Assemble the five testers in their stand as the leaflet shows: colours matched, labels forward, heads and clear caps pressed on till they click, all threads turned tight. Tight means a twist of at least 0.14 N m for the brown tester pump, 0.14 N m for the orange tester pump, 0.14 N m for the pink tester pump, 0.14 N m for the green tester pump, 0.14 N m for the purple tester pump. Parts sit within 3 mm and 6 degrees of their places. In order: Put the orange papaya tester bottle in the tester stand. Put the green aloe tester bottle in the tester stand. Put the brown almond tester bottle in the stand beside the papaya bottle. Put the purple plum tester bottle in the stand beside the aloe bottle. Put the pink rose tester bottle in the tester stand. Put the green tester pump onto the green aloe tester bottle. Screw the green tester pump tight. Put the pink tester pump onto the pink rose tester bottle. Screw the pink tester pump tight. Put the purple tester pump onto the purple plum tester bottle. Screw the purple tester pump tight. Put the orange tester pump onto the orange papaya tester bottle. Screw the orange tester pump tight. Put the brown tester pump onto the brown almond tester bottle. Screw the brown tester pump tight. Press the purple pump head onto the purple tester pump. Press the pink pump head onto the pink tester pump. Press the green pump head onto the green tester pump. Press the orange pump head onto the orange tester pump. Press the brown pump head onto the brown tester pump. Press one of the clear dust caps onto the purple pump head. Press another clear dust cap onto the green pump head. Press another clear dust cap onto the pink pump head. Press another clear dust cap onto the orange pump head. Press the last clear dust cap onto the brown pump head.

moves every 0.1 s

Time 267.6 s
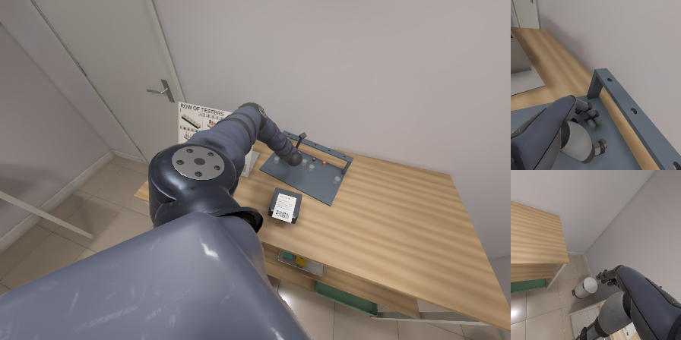C551 R620553170500600500589500546096t515488623i521606624m504606625r487607622l472604602e567559109 L556674421561566545570483431026t515473624i523433625m506432626r490460566l478460559e499579361 E563551

L493500485
L496498491
L499496497
L500493500e500492502
L500490501
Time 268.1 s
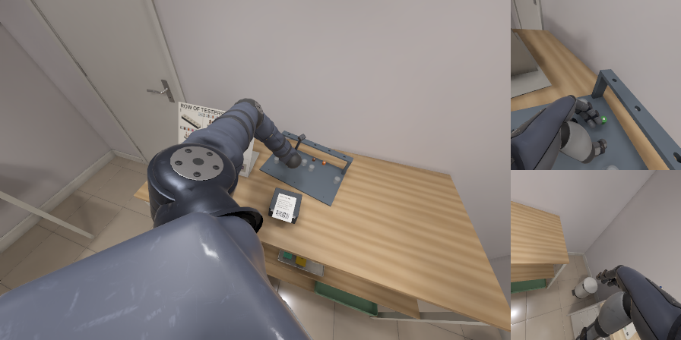C551 R620554170500600500589500546096t515488623i521606624m504606625r487607622l472604602e567559109 L554672417561566545570483431026t515473624i523433625m506432626r490460566l478460559e496577362 E563551

L500493500
L500497500
hold
hold
L499493502495502505500
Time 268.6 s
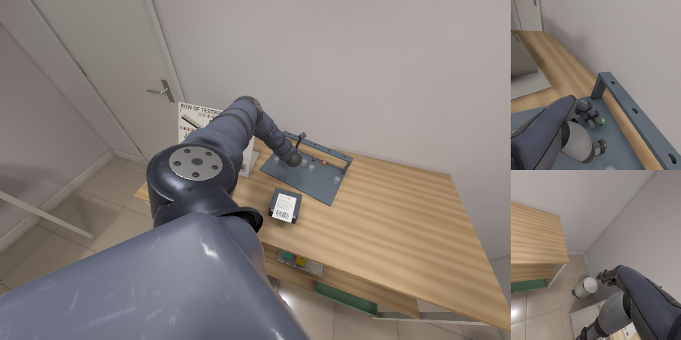C551 R620554170500600500589500546096t515488623i521606624m504606625r487607622l472604602e567559109 L554671417560567544570483431026t515473624i523433625m506432626r490460566l478460559e496575363 E563551

L498486503491505511500e490485506
L498485505487509518500e490482505
L499490505485512523500e497489502
L500493506485514526500e508494500
L500497505487515528500
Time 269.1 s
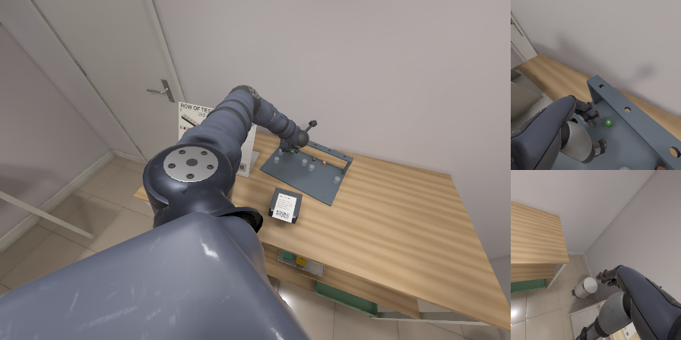C551 R620553170500600500589500546096t515488623i521606624m504606625r487607622l472604602e567558109 L552666419535592515561489422026t515473624i523433625m506432626r490460566l478460559e494569365 E563551

L501498505489516529500
L500501503491516528500
L500508502494513521500
L499514501498508513500
L499511500500504506500
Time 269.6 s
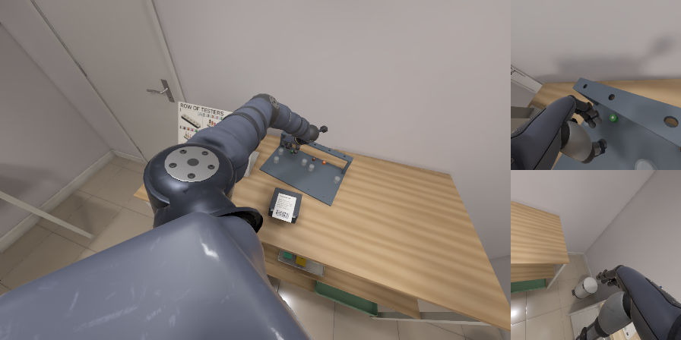C551 R620553170500600500589500546096t515488623i521606624m504606625r487607622l472604602e567558109 L551669420501600500545500411026t515473624i523433625m506432626r490460566l478460559e507573361 E563551

L500504500500501502500
hold
hold
L499489500
L499476500
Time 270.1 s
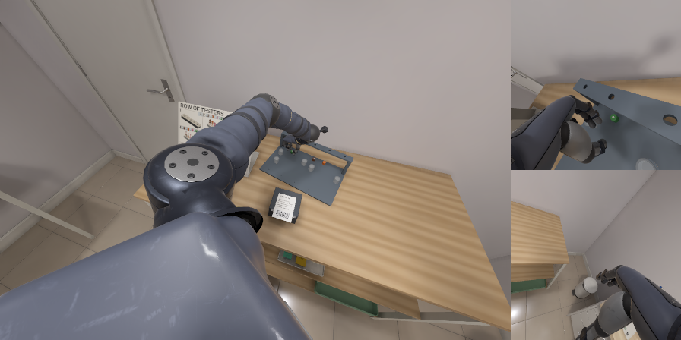C551 R620553170500600500589500546096t515488623i521606624m504606625r487607622l472604602e567558109 L551667420500600500545500411026t515473624i523433625m506432626r490460566l478460559e508572360 E563551

L500464501
L500457500
L500453500
L500453500
L500453500
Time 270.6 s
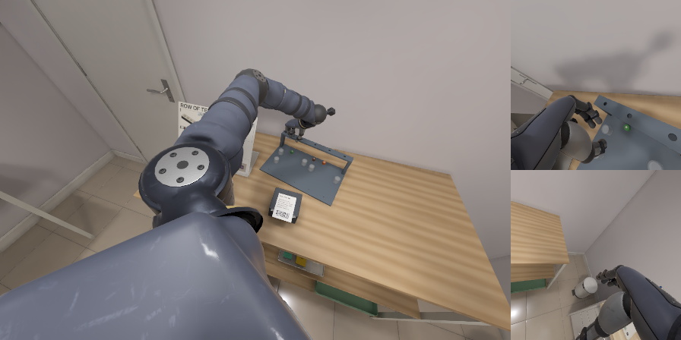C551 R620553170500600500589500546096t515488623i521606624m504606625r487607622l472604602e567558109 L551646420500600500545500411026t515473624i523433625m506432626r490460566l478460559e499559365 E563551

L500455500
L499463500
L499473500
L500485500
hold
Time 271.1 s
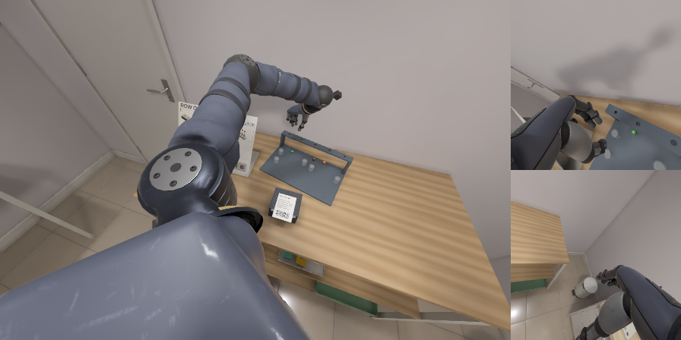C551 R620553170500600500589500546096t515488623i521606624m504606625r487607622l472604602e567558109 L551628420500600500545500411026t515473624i523433625m506432626r490460566l478460559e493551366 E563551

hold
hold
hold
hold
L499500500501499499500
L498501501504497497500
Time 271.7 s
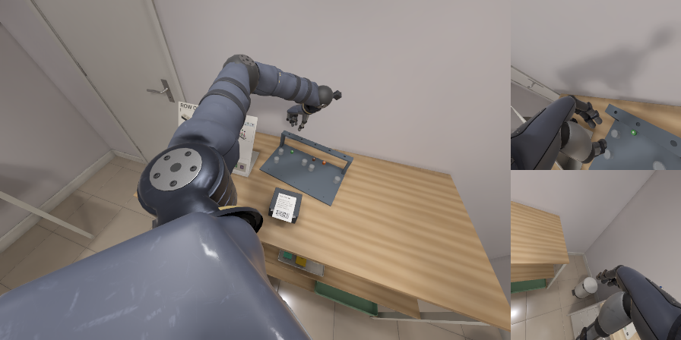C551 R620553170500600500589500546096t515488623i521606624m504606625r487607622l472604602e567558109 L551629420500600500545500411026t515473624i523433625m506432626r490460566l478460559e493551366 E563551

L496501502507495494500e491498501
L495501502510493491500e489496501
L494500501512492487500
L495500498513491484500
L496499496512491483500
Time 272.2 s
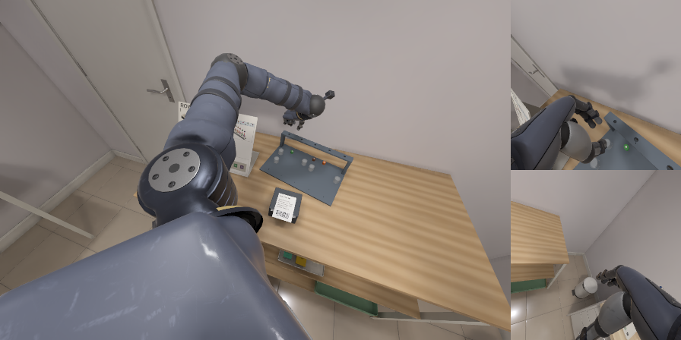C551 R620553170500600500589500546096t515488623i521606624m504606625r487607622l472604602e567558109 L549629421521595523559507419026t515473624i523433625m506432626r490460566l478460559e486551366 E563551

L497499494510493482500e483501501
L499499493508494483500e484499500
L500498493506496486500e488501500
L500498494504497490500e492502500
Le495501500
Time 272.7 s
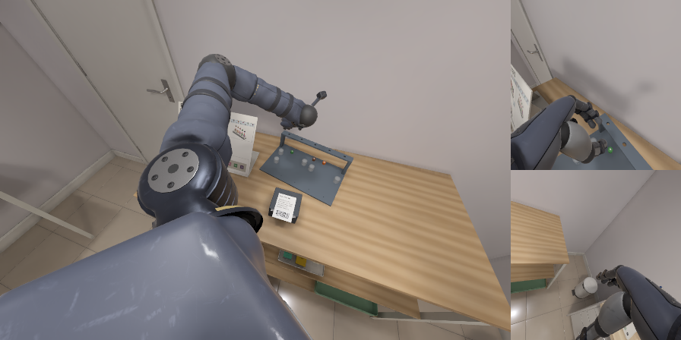C551 R620553170500600500589500546096t515488623i521606624m504606625r487607622l472604602e567558109 L549627418540584536566500425026t515473624i523433625m506432626r490460566l478460559e478551367 E563551

L500500499500500498500
hold
L500500500500500500500
L500500500
L500502500
L499506500
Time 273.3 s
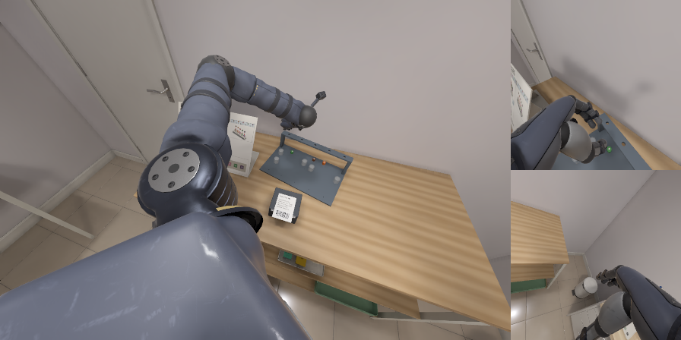C551 R620553170500600500589500546096t515488623i521606624m504606625r487607622l472604602e567559109 L549628418541584536566500425026t515473624i523433625m506432626r490460566l478460559e477552367 E563551

L499519500e506509501
Re500499500 L499537500e513516500
L500550500
L503554502
L506553505
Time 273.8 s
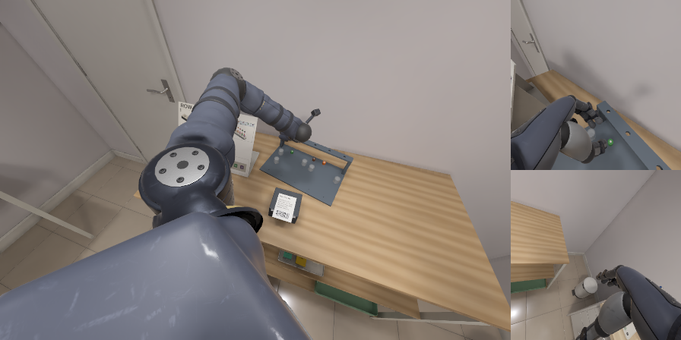C551 R620553170500600500589500546096t515488623i521606624m504606625r487607622l472604602e567558109 L550648418541584536566500425026t515473624i523433625m506432626r490460566l478460559e486560366 E563551

L511550509
L513542511
L512531510
L508518507
L504507503
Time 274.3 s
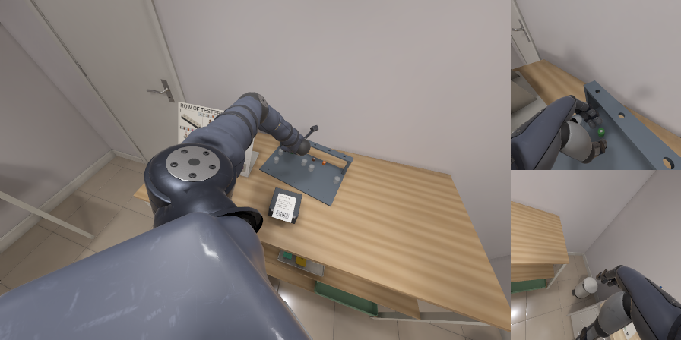C551 R620553170500600500589500546096t515488623i521606624m504606625r487607622l472604602e566558109 L555667423541584536566500425026t515473624i523433625m506432626r490460566l478460559e500573362 E563551

hold
hold
hold
L503505503
L506510506
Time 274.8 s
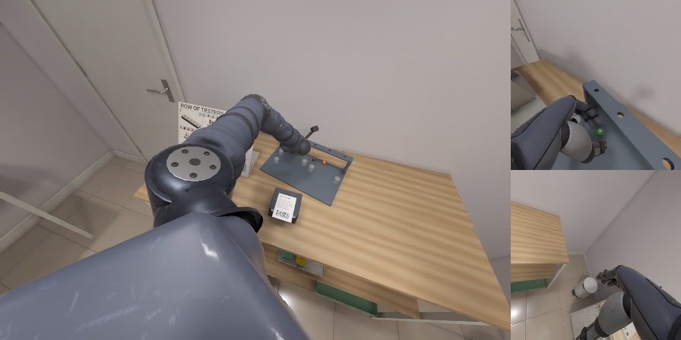C551 R620553170500600500589500546096t515488623i521606624m504606625r487607622l472604602e567558109 L556668424541584536566500425026t515473624i523433625m506432626r490460566l478460559e501574362 E563551

L508513506
L507512505
L504510503
L501508501
L499505500
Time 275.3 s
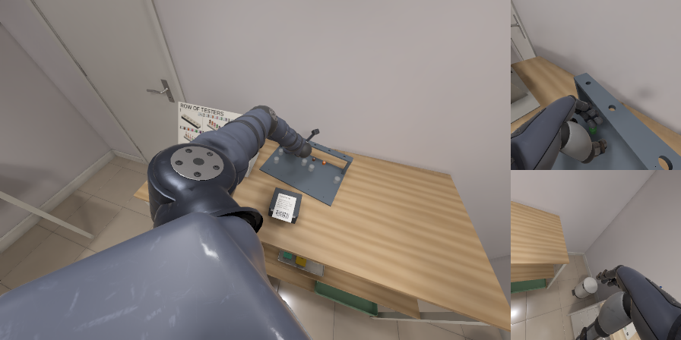C551 R620553170500600500589500546096t515488623i521606624m504606625r487607622l472604602e567558109 L558674426541584536566500425026t515473624i523433625m506432626r490460566l478460559e507580358 E563551

L499503500
L498502494m501500500
L496502488
L494502485
L493502485
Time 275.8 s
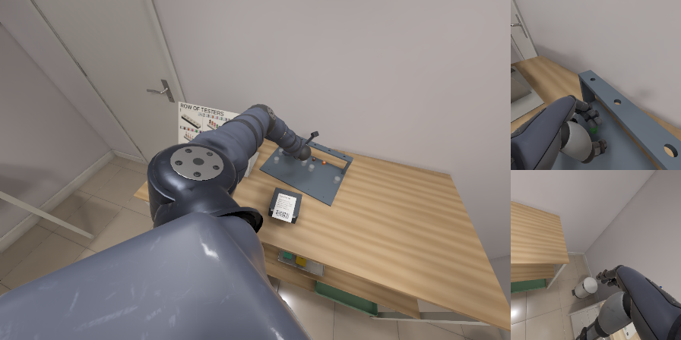C551 R620553170500600500589500546096t515488623i521606624m504606625r487607622l472604602e567558109 L557675423541584536566500425026t515473624i523433625m507433625r490460566l478460559e505579360 E563551

L493501485500500500500m499500500
L494501487e497494503
L497500492
L499498496
L499494499
